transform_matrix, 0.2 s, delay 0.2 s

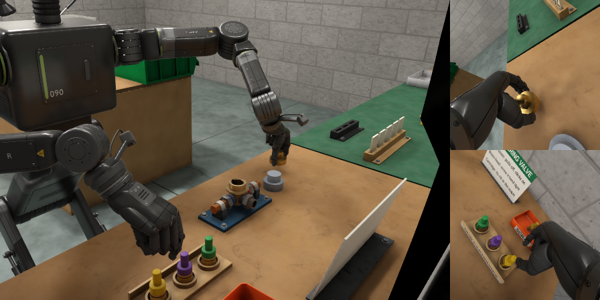R 596 -140 123, 2 4 -100, 90 43 3, 18, tips 15 24 124, 15 70 125, 7 44 75, -10 40 66, -21 39 60. L 439 469 47, 0 0 -100, 24 -97 0, 46, tips 14 -13 124, 23 -74 125, 6 -75 126, -10 -43 56, -22 -42 51. Base. Camera 1042 -486 563, -60 69 -40, 75 66 2
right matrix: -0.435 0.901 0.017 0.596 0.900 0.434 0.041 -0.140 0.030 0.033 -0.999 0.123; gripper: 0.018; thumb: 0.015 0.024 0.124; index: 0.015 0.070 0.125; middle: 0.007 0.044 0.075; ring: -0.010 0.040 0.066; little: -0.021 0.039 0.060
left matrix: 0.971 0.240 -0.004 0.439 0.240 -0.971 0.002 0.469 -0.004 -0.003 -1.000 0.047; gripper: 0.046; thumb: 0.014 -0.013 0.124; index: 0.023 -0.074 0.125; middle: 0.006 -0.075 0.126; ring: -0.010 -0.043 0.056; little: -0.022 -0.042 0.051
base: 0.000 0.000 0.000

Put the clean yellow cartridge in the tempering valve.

right matrix: -0.504 0.864 -0.002 0.587 0.864 0.504 0.000 -0.142 0.001 -0.001 -1.000 0.113; index: 0.015 0.069 0.125; little: -0.022 0.039 0.059
left matrix: 0.971 0.240 -0.005 0.439 0.240 -0.971 0.003 0.469 -0.004 -0.004 -1.000 0.048; gripper: 0.031; thumb: 0.016 -0.041 0.119; index: 0.022 -0.061 0.123; middle: 0.006 -0.061 0.121; little: -0.021 -0.041 0.051
